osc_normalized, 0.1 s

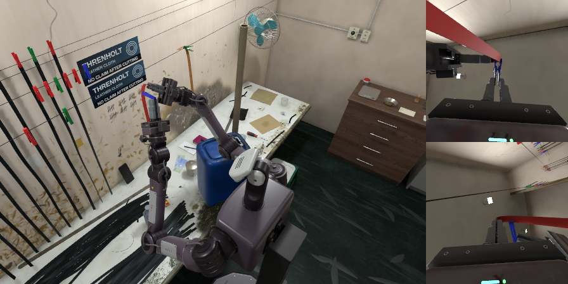R 597 -43 1110, 10 77 63, -18 64 -75, 2. L 533 4 1087, 43 -39 81, -3 89 45, 10. Base. Camera -182 538 1706, 45 -57 -69, -78 -63 1

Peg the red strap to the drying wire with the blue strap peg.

[0.000, 0.000, 0.000, 0.000, 0.000, 0.000, 1.00, 0.019, 0.001, 0.000, 0.005, 0.006, 0.000, 0.87, 0.000, 0.000, 0.000]
